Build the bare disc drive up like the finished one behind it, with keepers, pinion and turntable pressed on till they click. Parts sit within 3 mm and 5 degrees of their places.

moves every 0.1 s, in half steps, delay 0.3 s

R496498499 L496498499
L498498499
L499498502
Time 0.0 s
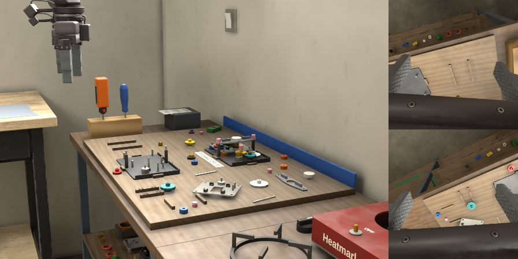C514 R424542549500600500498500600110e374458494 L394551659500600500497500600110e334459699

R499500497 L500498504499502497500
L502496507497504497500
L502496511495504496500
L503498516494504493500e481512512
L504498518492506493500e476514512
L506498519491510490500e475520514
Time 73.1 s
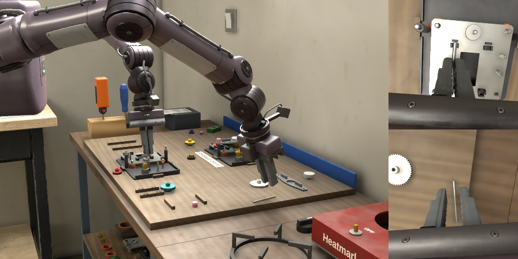C514 R541607549529594519554500416017e463504501 L461610627510597476407500463004e411512696

R498524499e506532507
R498514499e504524506 L497498501
R498506499
hold
hold
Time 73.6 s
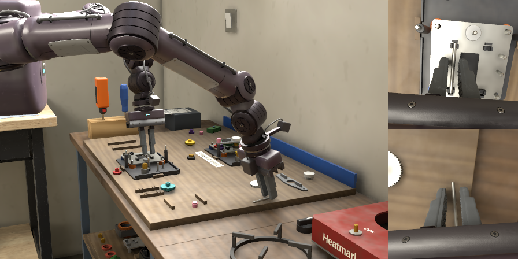C514 R541615548528594518554500416015e464512501 L461610626510597476407500463013e411512696

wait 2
R493482502e499498497 L500484504
R486466510501496498500e496498488 L503470514500496500500
R463466531501490498500 L514474544500490500500
R434478556500482500500 L526486578500486500500
R417486573498472499500 L535496605500478500500e466496517
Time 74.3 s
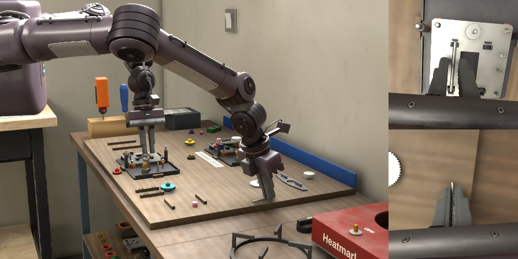C514 R541613549528594519554500416004e463512498 L461608627510597476407500462013e410510697

R407488582500464500500 L541498618500472500512
R404488584500460500500 L543498619500468500500
R404488584500456500500 L542498616500466500500
R401490582499454502500 L544498617502464501500
R401488582501452503500e509484533 L544498617502462501500
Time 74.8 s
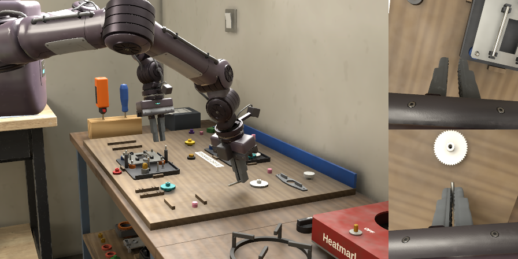C514 R523609565525594524571500429004e462509497 L469605649513597478415500447013e401510702

R403488581502450501500 L541498618501462498500
R403488581500450500500 L541498618501466498500
R401488582500450500500 L540496615502468501500
R401488580502450501500 L540496609502472501500
R402488578502452501500 L535496594503478499500
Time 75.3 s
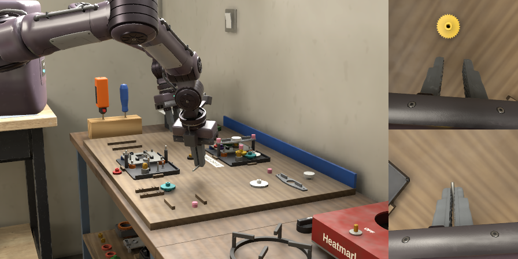C514 R494606590510594532596500472004e465504507 L483605686521597484441499419025e398512703

R403488577500456500500e504490581 L527496574503484499500
R403488577500460500500e500492585 L517496551501490498500
R405488575502464501500e495498586 L510496530
R415494566502472501500 L502496511502498501500
R433500554500480500500 L500496500
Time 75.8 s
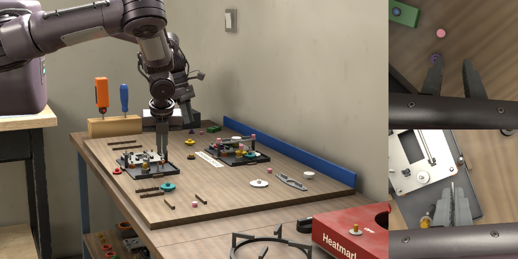C514 R467603614495594533599500517004e466501526 L493605713523597489460499408025e407514699

R458514531500488500500
R482522513
R496520500502498501500
R500512496
R499506497
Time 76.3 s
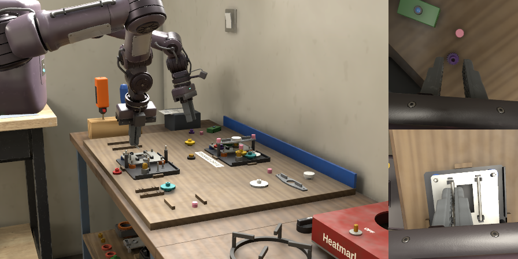C514 R449604629488594531593500537004e465503541 L494605716523597490461500408025e409514698

hold
R499500497
hold
hold
hold
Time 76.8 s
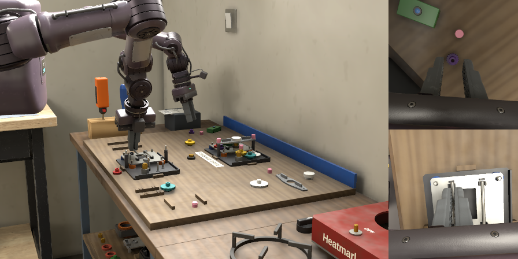C514 R449607629487594532593500538004e465505541 L494605716523597490461500408025e409514698

hold
hold
R500500496 L497498497
R500500494 L496498494
hold
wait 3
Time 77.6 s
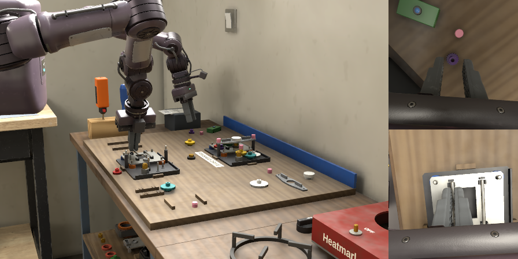C514 R449607628487594532593500538004e465505540 L494605715523597490461500408025e409514698

R494502498
R494506498
R497508497
R499508497
R499508497
R499508497
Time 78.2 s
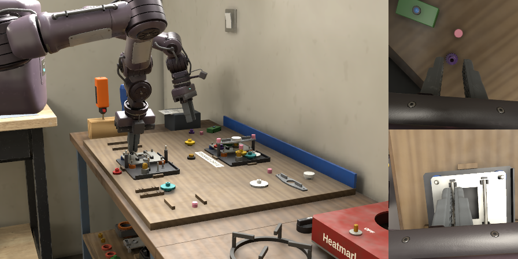C514 R448608628487594532593500538004e465505541 L494605715523597490461500408025e409514698

hold
hold
R499498497500500500510 L501512498
R499498497500500500509 L503526497501500498500
L501534496
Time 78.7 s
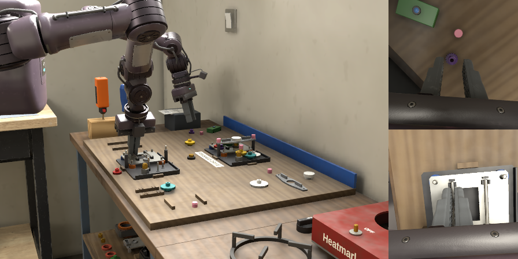C514 R449610628487594532593500538004e465507541 L494605715523597490461500408025e409514698

R498496499 L501532498501500498476
L499524497
R497498497 L497514497
hold
R499498497
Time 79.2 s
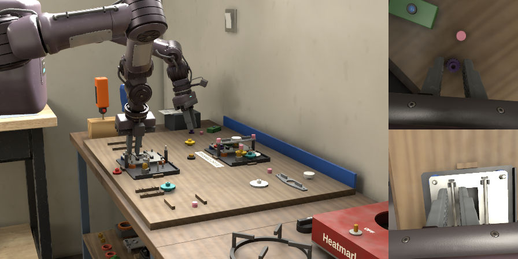C514 R449610628487594532593500538013e465506541 L495614715524597490461500408025e411518697

hold
hold
hold
hold
hold
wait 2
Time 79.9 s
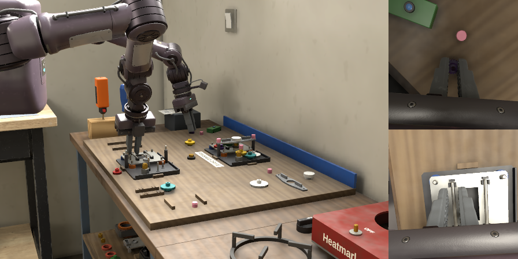C514 R449610628487594532593500538013e465506541 L495614715524596490461500408011e411519697

L499496497
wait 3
R500478496 L494480493
R505456493 L491464484
R529446479500502500500 L477468453
R555450463500506500511 L462480419e457482522
R580472447500512500500 L451484398e454482521
R599496437500516500500 L446486388499500502500e459490517
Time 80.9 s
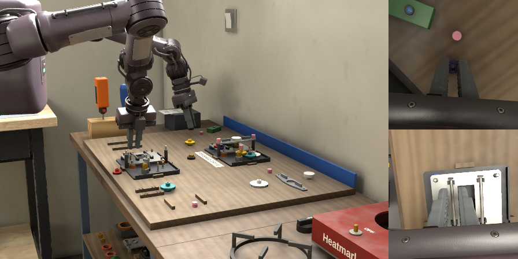C514 R452602626488594532593500537013e465502537 L492609711524596490461501408011e406515700

R606506433500518500500 L446490383
R606508433500520500500 L448490384
R604508434500522500500e501504464 L446490383
R604508434500522500500 L446488383
R606506433501522498500 L446488383
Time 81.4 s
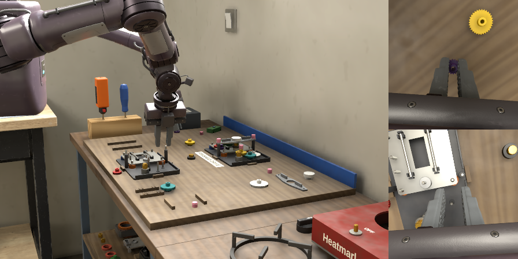C514 R478600610492594533598500522024e466501521 L479606681524597491461501408011e394513705

R604508434501522498500 L445490385
R604508434500522500500 L445490385
R604508434500520500500 L448490384
R604506434500518500500e507532505 L448490384e562488472
R599506437500516500500e508536514 L446488388e572484463
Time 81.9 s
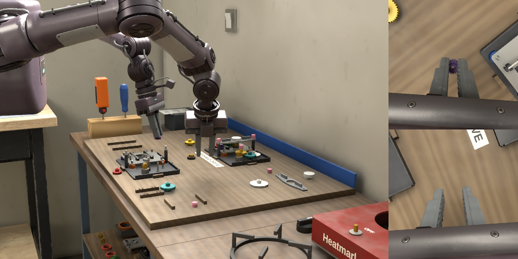C514 R505602594499594534600500503024e466502514 L465604652524597490461501408011e394513705

R585506444499514497500 L451490398e571486458
R568504455499510497500 L458492412
R545502470 L471498442
R525498484501502498500 L483504470
R509498493 L492508488
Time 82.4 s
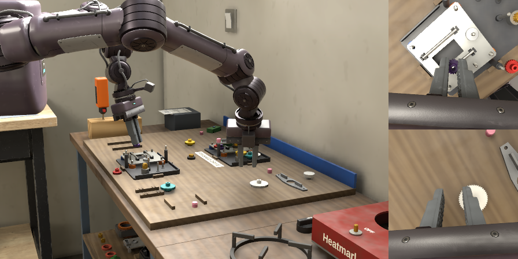C514 R534604576504594534599500487024e467510516 L450601620524597490461501408011e414509694

L496510499
L497508501
hold
L500500500
hold
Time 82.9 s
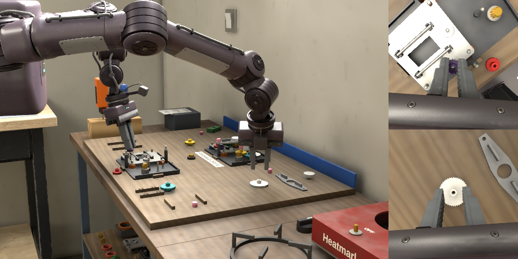C514 R538604573505594534599500486024e468511517 L448603616524597490461500408011e418510691

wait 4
R496500500 L498500499
hold
L497500501
hold
hold
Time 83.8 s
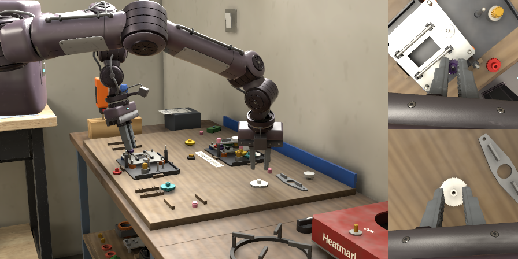C514 R537605574505594534599500486024e468511517 L449603616524597490461500408011e418511691

hold
L498502499
L500504500
L498506499
L498508499
L498510499
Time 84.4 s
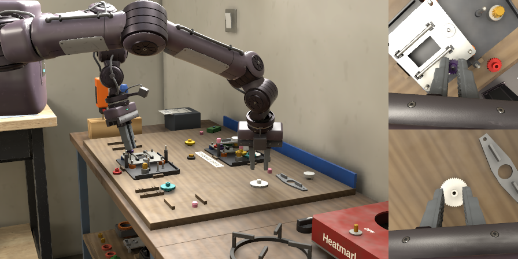C514 R537605574505594534599500486024e468511517 L449604616524597490461500408011e418511691

L498508499
L497508501
L498508499
L498508499
L496508499
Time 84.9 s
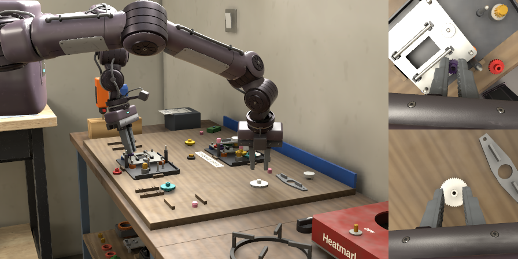C514 R537605574505594534599500486024e468511517 L449606616524597490461500408011e418513691

L496510499
L498508499
L500504500
hold
hold
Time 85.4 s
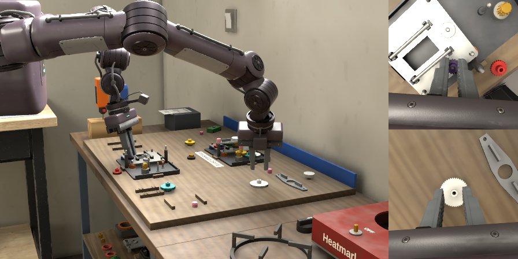C514 R537605574505594534599500486024e468511517 L448609616524597490461500408011e419514690

R498512499 L498498499500500500510
R498528499499502502500 L498498499500500500504
R496536499
R496534500500500500477
R496524499 L498496499
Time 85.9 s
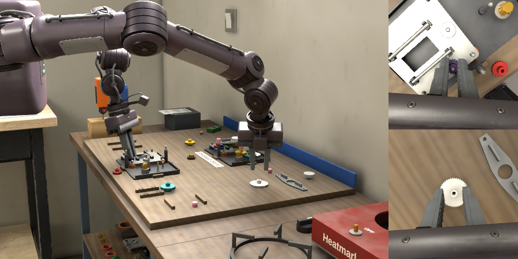C514 R538606574505594534599500486024e468512517 L449610616524597490461500408011e419514690

R496514499
R498506499
hold
hold
hold
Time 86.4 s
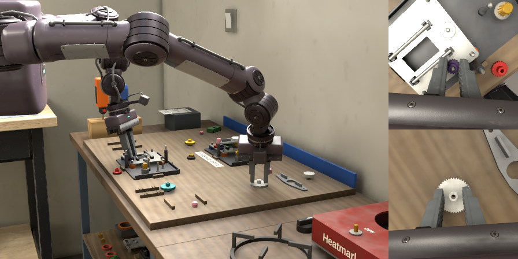C514 R538614574504594534599501486024e468517520 L449609616524597490461500408015e419514690

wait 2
R491484501 L499478504
R485470505 L505460510500498500500
R463466518 L520462537499490497500
R432476532 L539474566499482497525
R410484545 L555488591499474497500
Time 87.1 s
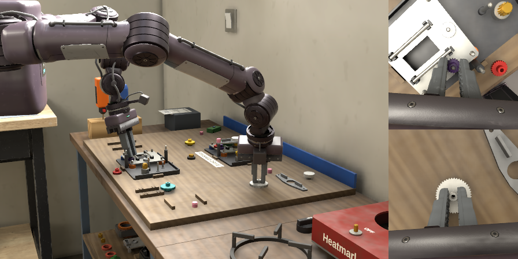C514 R537612574504594534599501486011e468515518 L449606617524597490461500408015e417512692

R399488552 L565498606500468496500e448498532
R396488555 L567504611500464496500
R396488555 L568504609500460494500
R395490552 L568504609500456494500
R395490552 L568502609500454494500
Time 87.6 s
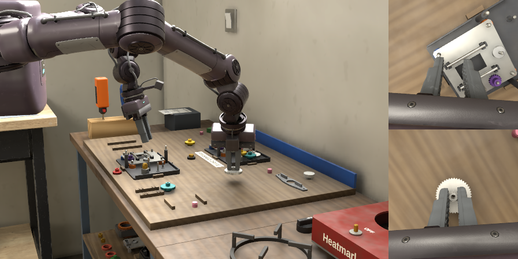C514 R518608584505594534599500485011e466510510 L461602636528596494480500402032e405511700

R397488553 L566500608503452493500
R397488551 L565502610503452493500e518500492
R408490545 L566502608503452493500
R424494538 L566500608505452493500
R451500522 L564502608504456495500
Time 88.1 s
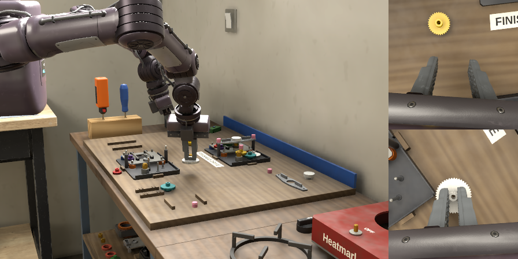C514 R487604601505594534599500485011e466508512 L482603671533594509527500404040e401513702

R475504510 L565502606504458495500
R489508502 L566500604504462495500
R496510499 L563500599504466495500
R499506497 L555500587504474495500
R499502497 L544500570503482497500
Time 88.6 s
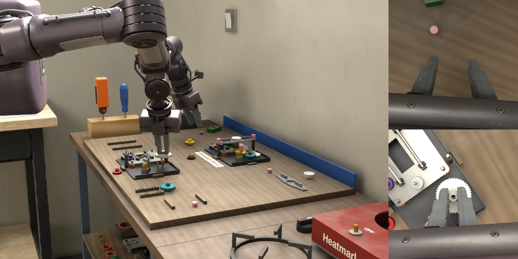C514 R472604608505594534599500486011e467509516 L501605702530592525565500424040e413516695

L528500545503488499500
L515498523503494499500
L506496507
hold
L498498495
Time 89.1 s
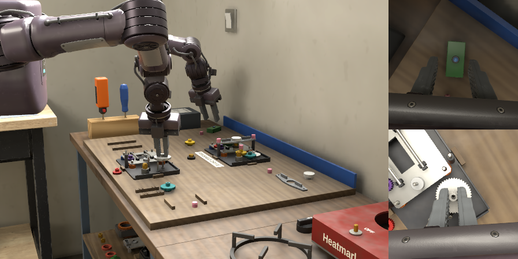C514 R472606608504594534599500486011e467509517 L513605722526591532578500438040e424520685

hold
hold
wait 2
L496496494
R499498497 L494496493
hold
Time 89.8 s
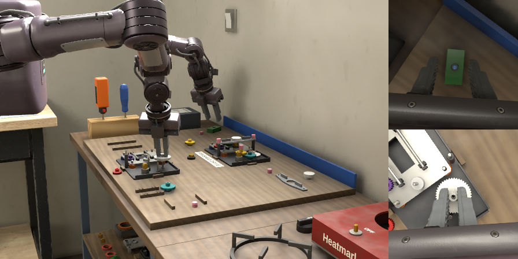C514 R472606608504594534599500486011e467509517 L515605723526591533579500438040e426521683

hold
hold
R500500496
R500504496
R499506497
R499508497
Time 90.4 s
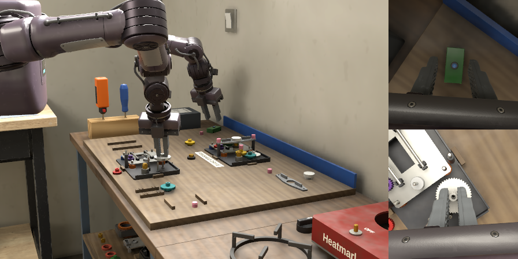C514 R472606608504594534599500486011e467509517 L514605723526591533579500438040e426521684

R499508497
R496508499
R496508499
R499508497
R499508497
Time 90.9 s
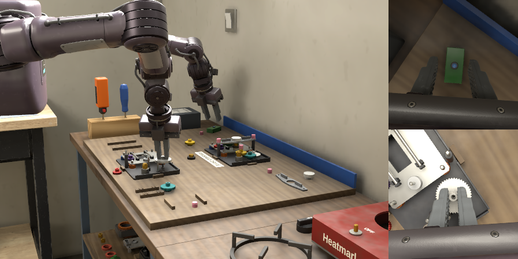C514 R473608608505594534599500485011e467511517 L514605723526591533579500438040e426521684

R499508497
R499508497
R499508497
R499508497
R499506497
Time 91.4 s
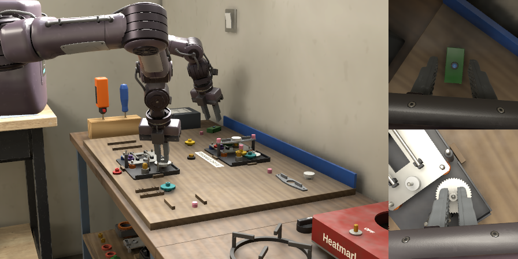C514 R473611608504594534599500486011e468512517 L514605723526591533579500438040e426521684

R499504497
hold
hold
R499500497500500500510
R499500497500500500507
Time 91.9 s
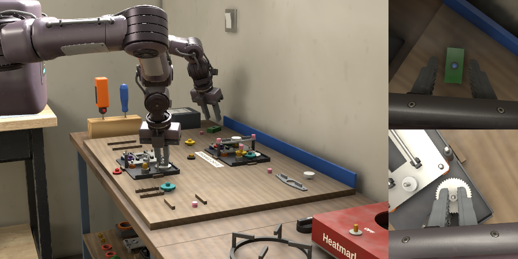C514 R473612608505594534599500486011e468513518 L514605723526591533579500438040e426521684

hold
hold
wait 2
R499490497
R496472499
R482454496501500498506
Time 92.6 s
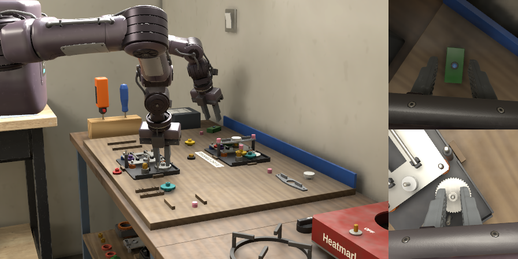C514 R473612608504594534599501486018e468513517 L514605723526591533579500438040e426521684

R449446487
R420452480
R397478474
R390498474
R404504477e501500513
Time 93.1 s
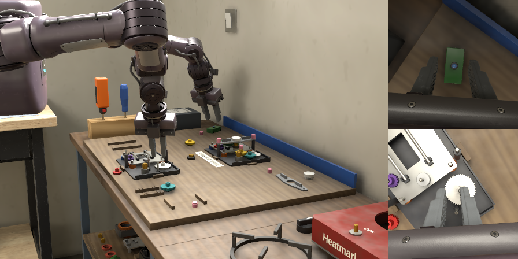C514 R468604607505594534599500486018e467509515 L514605723526591533579500438040e426521684

R429506484 L497498497
R461514490
R483516494
hold
hold
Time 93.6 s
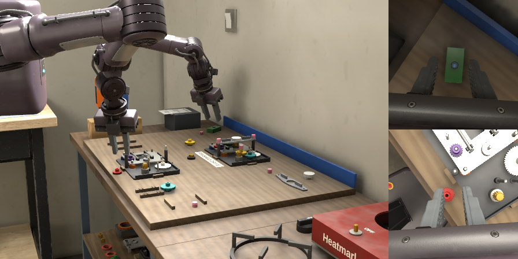C514 R442602601505594534599500485024e467507516 L514605723526591533579500438040e426521684

R498500499
hold
R499504497
R499516497
R498530499500498500500
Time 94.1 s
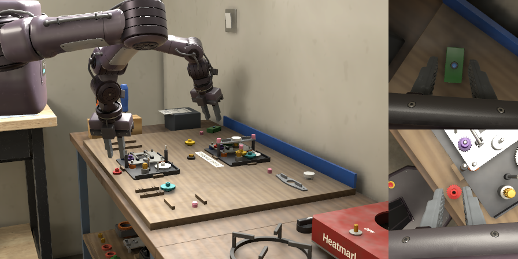C514 R440604601505594534599500486024e467509516 L514605723526591533579500438040e426521684

R498536499
R501534498500500500476
R499524497
R499512497
R498504499
